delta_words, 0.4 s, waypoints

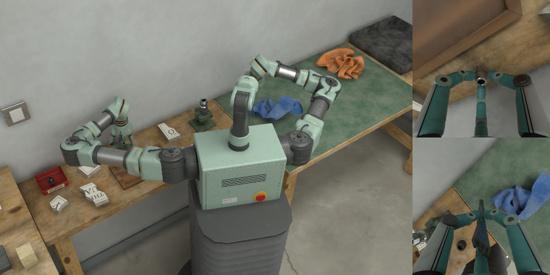R 196 1300 1599, -11 89 45, 76 37 -53, 7, tips 0 -11 146, 10 6 146, -10 6 146. L -358 1434 1388, -7 99 11, -83 0 -56, 25, tips 0 22 145, 17 -10 144, -17 -10 144. Base. Camera 1478, 0 71 71, 100 0 0

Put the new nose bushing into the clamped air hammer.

R right 0 tipaway 0 close 7t500512494i486493492m515491491 L right 0 tipaway 0 open 12t500504502i505497503m494497503 B500499500
